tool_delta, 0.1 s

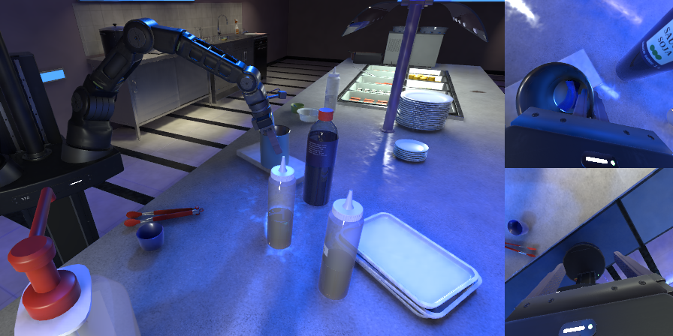R -603 300 522, 1 100 0, -75 0 -66, 110. L 88 447 941, 38 92 4, -3 5 -100, 10. Camera 577, 0 49 87, 100 0 0

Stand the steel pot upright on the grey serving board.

L514459508504500493490
